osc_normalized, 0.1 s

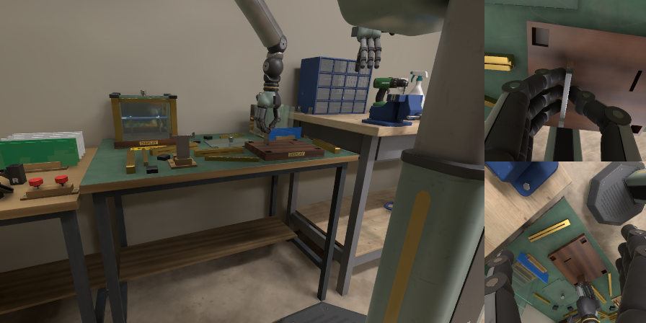R 389 -297 1123, -1 -1 -100, -83 55 1, 126, tips 0 -75 145, 23 74 147, 0 74 147, -23 74 147. L 531 19 874, 2 3 -100, -2 -100 -3, 1, tips 0 10 143, 23 -7 146, 0 -8 146, -23 -7 146. Base. Camera -308 513 1027, 87 -40 -29, -41 -91 3

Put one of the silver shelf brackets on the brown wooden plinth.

[0.000, 0.000, 0.000, 0.000, 0.000, 0.000, -1.00, 0.000, 0.000, 0.000, 0.000, 0.000, 0.000, 0.000, 0.000, 0.000, 0.000, 0.000, 0.000, 0.000, 0.000, 0.000, 0.000, 0.000, 0.000, 0.97, 0.000, 0.000, 0.000, 0.000, 0.000, 0.000, 0.000, 0.000, 0.000, 0.000, 0.000, 0.000, 0.000, 0.000, 0.000]
